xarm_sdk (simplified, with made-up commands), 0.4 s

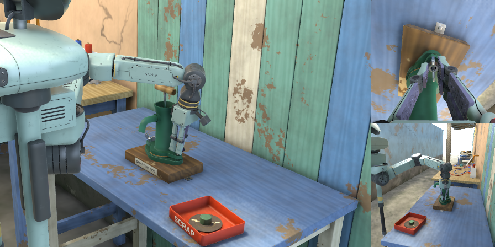R 710 109 97, -5 18 -98, -96 -28 0, 16. Base. Camera -288 -1020 727, 63 70 -34, 75 -66 4
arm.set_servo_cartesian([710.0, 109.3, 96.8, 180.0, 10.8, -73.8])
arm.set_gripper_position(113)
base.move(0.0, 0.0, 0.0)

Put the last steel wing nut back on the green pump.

arm.set_servo_cartesian([710.0, 109.5, 91.5, 179.9, 10.8, -79.4])
arm.set_gripper_position(1)
base.move(0.0, -0.1, 0.0)
